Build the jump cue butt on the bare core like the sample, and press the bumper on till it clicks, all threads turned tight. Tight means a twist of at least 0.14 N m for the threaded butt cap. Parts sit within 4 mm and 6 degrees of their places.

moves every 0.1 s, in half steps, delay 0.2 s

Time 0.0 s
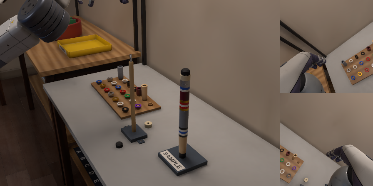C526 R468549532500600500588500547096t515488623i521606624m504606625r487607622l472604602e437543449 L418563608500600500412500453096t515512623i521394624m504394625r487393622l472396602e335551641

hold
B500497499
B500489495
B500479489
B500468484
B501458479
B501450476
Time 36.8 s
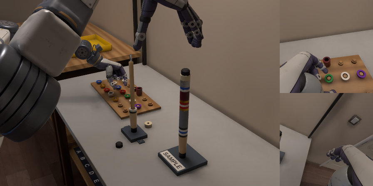C526 R510549411500600500598500519096t515488623i521606624m504606625r487607622l472604602e455543341 L471649582531586460421500439026t515482624i515425625m507456574r490460566l478461559e358587574

L485542592
L491552558
L496554528e527508502
L499536506e517500504
L498514500
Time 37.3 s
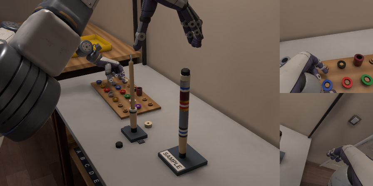C526 R510549412500600500598500519096t515488623i521606624m504606625r487607622l472604602e455543341 L467659604531586460421500439026t515482624i515425625m507456574r490460566l478461559e365589575

L500500500
hold
hold
L500502498t500488500i500512500
L500502498
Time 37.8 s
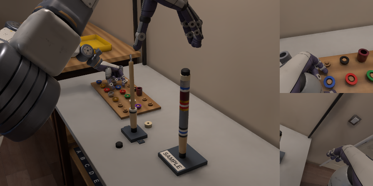C526 R510549411500600500598500519096t515488623i521606624m504606625r487607622l472604602e456543341 L467663604531587460421500439026t515482624i515425625m507456574r490460566l478461559e366589575

Lt500488500i500513500
L500502500t500492500i500504500
Lt501496498i501507498
L500498498t501490497i502512496m500500497r500500497l501499498
L501474494t501487495i503516494
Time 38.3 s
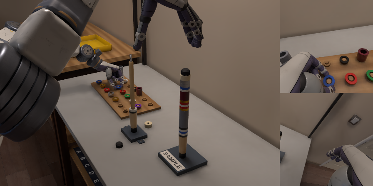C526 R509549411500600500598500519096t515488623i521606624m504606625r487607622l472604602e456543341 L467663604531587461421500439012t515472625i515434626m507456574r490460566l478461559e366589575

L503446485t501485496i502514496m500500497r500500497l501500497
L509428459t501484496i502514496m500500497r500500497l501500498
L515424431m500500497r500500497l500500498
L520426417i502515496m500500497r500500497l500500498
L520428417
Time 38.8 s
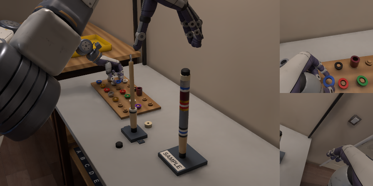C526 R509549411500600500598500519096t515488623i521606624m504606625r487607622l472604602e456543341 L469650596531587461421500439012t515472624i515435626m507456569r490460561l479460556e359586574

L518428418t502485496m500500497r500499497l500499498
L518428418
L519426413m500500497r500499497l500499498
L519430415
L519428415m500499498r499499498l500499498
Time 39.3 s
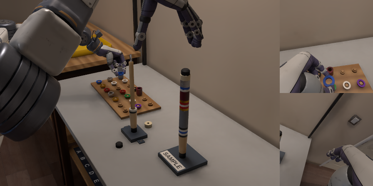C526 R509549411500600500598500519096t515488623i521606624m504606625r487607622l472604602e456543341 L473631574531587461421500438012t515472624i515435626m507456565r490459558l478459553e356585574

L520430417
L519428415
L519428415
L517430416
Re498500500 L519428415e554480502
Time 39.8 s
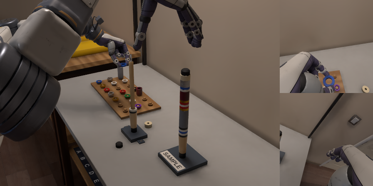C526 R510549411500600500598500519096t515488623i521606624m504606625r487607622l472604602e456543341 L478612552531587461421500438012t515472624i515435626m507455564r490458556l478458551e363584575

L519428415e560474500
L519426415e567470497
L517430416e570464492
L519432415
L519442413
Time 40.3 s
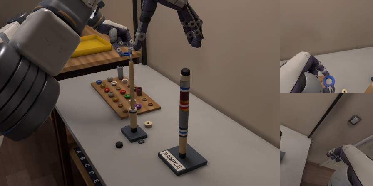C526 R510549411500600500598500519096t515488623i521606624m504606625r487607622l472604602e455543341 L483593530531587461421500438012t515472624i515435626m507455564r490458556l478458551e380577574

L519458413
L516488430
L511512450
L504518474
hold
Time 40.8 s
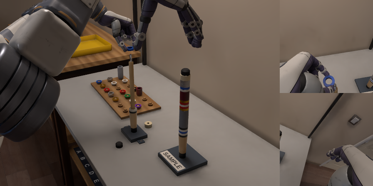C526 R510550411500600500598500519096t515488623i521606624m504606625r487607622l472604602e455543341 L487585510531587461421500438012t515472624i515435626m507455564r490458556l478458551e396570570

L500502500
hold
hold
L502518500
L502536500
L500544500
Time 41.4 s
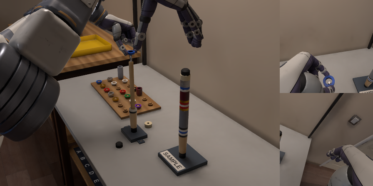C526 R510549411500600500598500519096t515488623i521606624m504606625r487607622l472604602e455543341 L487587509531587461421500439012t515472624i515435626m507455564r490458556l478458551e396571570

L500544500e493510504
L500552500e491510504
L499566502
L500584502
L502596500
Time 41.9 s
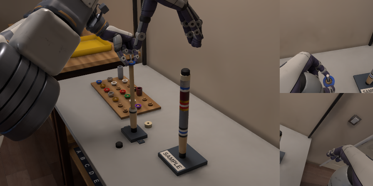C526 R509549411500600500598500519096t515488623i521606624m504606625r487607622l472604602e455543341 L487599509531587461421500439012t515472624i515436626m507455564r490458556l478458551e394575571

L500600500
L500600500
L500600500
L500598500e504528499
L500580500e504518499
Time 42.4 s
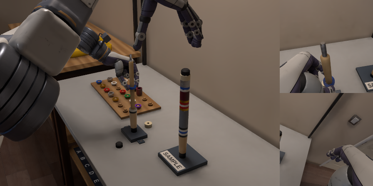C526 R509549411500600500598500519096t515488623i521606624m504606625r487607622l472604602e455543341 L487624509531587461421500439012t515472624i515436626m507455563r490458556l478458551e394584572

L500558500
L500530500
hold
hold
hold
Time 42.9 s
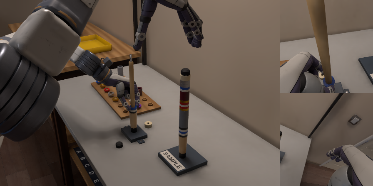C526 R510549411500600500598500519096t515488623i521606624m504606625r487607622l472604602e455543341 L487640509531587460421500439012t515472624i515436626m507455563r490458556l478458551e394588572

L500502502t502489497i501512496m500500499r500499500
L497502505t501496499i501504499m500500499
L489502515t500501500i500499500m500500501r500501500
L480500529t499503500i500496500m500500501r500501500
L470500554t498505500i499495500
